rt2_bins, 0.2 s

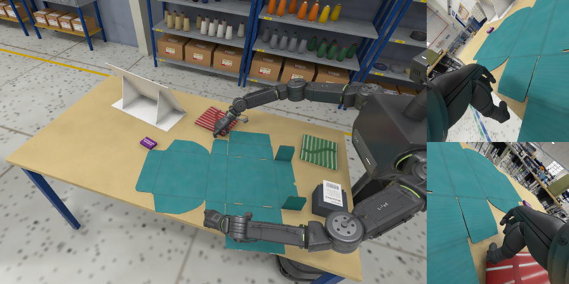R 672 -268 22, 7 6 -100, 81 57 9, 28, tips 13 11 91, 13 68 91, 5 37 62, -8 34 56, -18 33 50. L 689 227 22, 6 -7 -100, -77 63 -9, 29, tips 13 -10 91, 13 -68 91, 5 -37 62, -8 -34 56, -18 -33 50. Base. Camera 732 633 906, -2 -70 -72, -100 -4 7

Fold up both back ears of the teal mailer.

0 128 131 122 128 128 128 164 128 128 128 128 128 128 128 128 128 128 128 128 128 128 128 128 126 122 128 128 129 162 128 128 128 128 128 128 128 128 128 128 128 128 128 128 128 128 128 128
